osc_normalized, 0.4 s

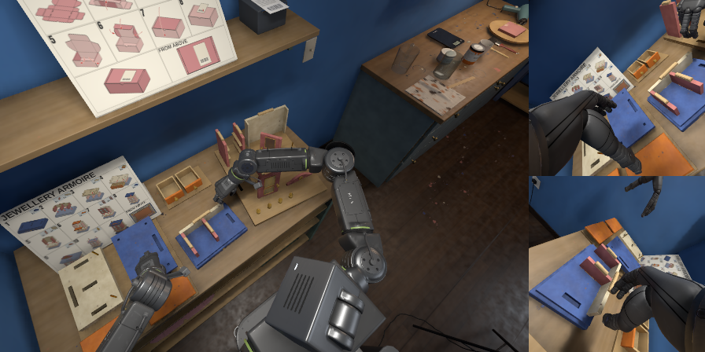R 549 -58 173, 15 -1 -99, 1 100 -1, 32, tips 12 17 104, 20 61 105, 5 62 105, -8 34 55, -18 33 50. L 424 244 246, 0 0 -100, -100 0 0, 81, tips 13 10 103, 18 -89 104, 3 -90 105, -11 -90 102, -24 -88 86. Base. Camera 115 125 1069, 40 -34 -85, -60 -80 4

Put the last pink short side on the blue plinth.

[0.174, -0.560, -0.032, -0.007, -0.191, -0.070, 0.20, 0.000, 0.000, 0.000, 0.000, 0.000, 0.000, 0.000, 0.000, 0.000, 0.000, 0.000, 0.000, 0.000, 0.000, 0.000, 0.000, 0.000, 0.000, 0.000, 0.000, 0.000, -1.00, 0.000, 0.000, 0.000, 0.000, 0.000, 0.000, 0.000, 0.000, 0.000, 0.000, 0.000, 0.000, 0.000, 0.000, 0.000, 0.000, 0.000, 0.000]
